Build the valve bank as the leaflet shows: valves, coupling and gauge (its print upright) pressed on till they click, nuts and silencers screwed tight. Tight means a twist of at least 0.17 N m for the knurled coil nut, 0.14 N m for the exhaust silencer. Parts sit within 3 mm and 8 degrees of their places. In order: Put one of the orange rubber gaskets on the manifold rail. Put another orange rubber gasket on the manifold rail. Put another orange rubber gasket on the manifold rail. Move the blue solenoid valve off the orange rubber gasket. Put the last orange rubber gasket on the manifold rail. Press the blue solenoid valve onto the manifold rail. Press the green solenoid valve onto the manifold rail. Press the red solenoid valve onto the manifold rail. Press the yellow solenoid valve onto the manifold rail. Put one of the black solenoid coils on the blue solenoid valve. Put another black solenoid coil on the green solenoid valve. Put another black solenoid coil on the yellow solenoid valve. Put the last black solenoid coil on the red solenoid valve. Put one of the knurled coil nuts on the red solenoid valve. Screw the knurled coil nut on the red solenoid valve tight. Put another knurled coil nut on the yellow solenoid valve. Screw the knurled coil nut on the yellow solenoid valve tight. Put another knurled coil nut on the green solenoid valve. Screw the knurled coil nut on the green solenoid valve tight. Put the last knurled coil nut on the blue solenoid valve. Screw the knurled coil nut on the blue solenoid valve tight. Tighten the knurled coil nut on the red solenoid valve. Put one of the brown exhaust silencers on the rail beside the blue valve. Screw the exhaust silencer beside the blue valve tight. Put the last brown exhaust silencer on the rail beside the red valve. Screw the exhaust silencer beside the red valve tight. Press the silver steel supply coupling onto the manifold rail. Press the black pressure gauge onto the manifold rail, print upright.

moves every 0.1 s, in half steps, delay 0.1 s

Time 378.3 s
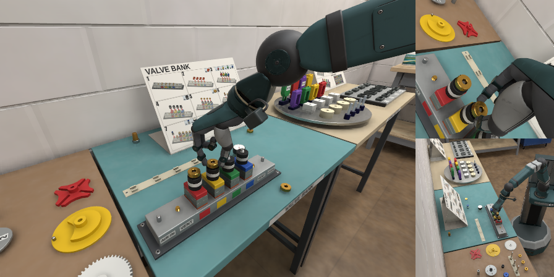C528 R497557336500600500414500550012t511527624i516563626m507545569e598484281

Rt502497500i503503500
Rt492500500i508500500
Rt487504500i513496500
Rt486507500i512493500
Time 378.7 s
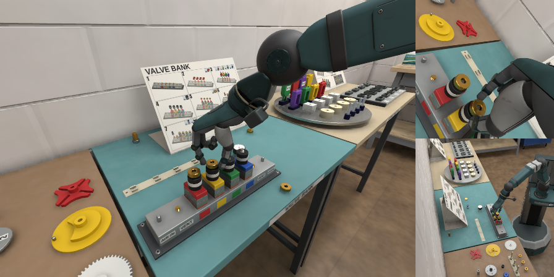C528 R497557336500600500414500551015t507525624i524564626m507545569e598484281

Rt493508500i507493500
Rt501510499i499491498
Rt508511499i494489497
Rt509511498i493489496
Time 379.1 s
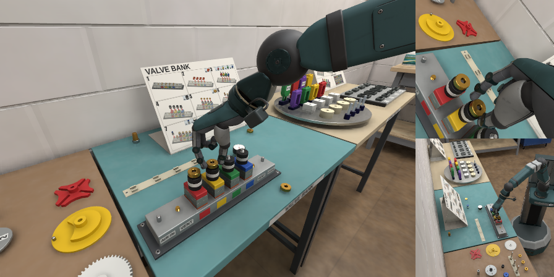C528 R497557336500600500414500551002t501534624i530556625m507545569e598484281

Rt510506499i495492497
Ri495492497
Rt510506499
Rt510507499i495492497
Rt511507499i495492497
Ri495492496
Rt512508498i495492496
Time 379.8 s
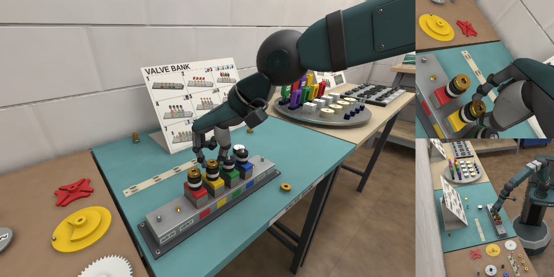C528 R497557336500600500414500551004t504533624i525557626m507545569e598484281

hold
Ri497492497
Rt508507499i498494498
Rt505499500i500501499
Rt504494501i502506500
